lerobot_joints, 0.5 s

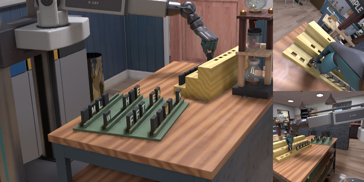R joints -25 82 156 -25 -55 45, 728 263 109, -2 0 -100, 98 -19 -2, 0, tips 15 38 122, 16 61 122, 7 32 70, -8 28 64, -17 31 57. Torso joints 700. Camera 1322 -1745 664, -42 85 -33, 90 42 -5
{"j1.pos": -25.1, "j2.pos": 82.1, "j3.pos": 156.5, "j4.pos": -24.6, "j5.pos": -54.6, "j6.pos": 45.3, "grip.pos": 0, "thumb_x.pos": 14.7, "thumb_y.pos": 38.2, "thumb_z.pos": 121.8, "index_x.pos": 15.9, "index_y.pos": 60.8, "index_z.pos": 122.0, "middle_x.pos": 6.7, "middle_y.pos": 32.0, "middle_z.pos": 70.4, "ring_x.pos": -7.6, "ring_y.pos": 28.4, "ring_z.pos": 64.3, "little_x.pos": -16.8, "little_y.pos": 30.9, "little_z.pos": 56.7, "t1.pos": 699.5}

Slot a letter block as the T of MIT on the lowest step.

{"j1.pos": -24.9, "j2.pos": 81.4, "j3.pos": 157.4, "j4.pos": -24.7, "j5.pos": -53.8, "j6.pos": 45.6, "grip.pos": 0, "thumb_x.pos": 16.5, "thumb_y.pos": 52.3, "thumb_z.pos": 116.4, "index_x.pos": 18.1, "index_y.pos": 46.8, "index_z.pos": 118.2, "middle_x.pos": 6.7, "middle_y.pos": 31.9, "middle_z.pos": 70.1, "ring_x.pos": -7.7, "ring_y.pos": 28.4, "ring_z.pos": 62.8, "little_x.pos": -16.2, "little_y.pos": 31.0, "little_z.pos": 57.4, "t1.pos": 699.5}
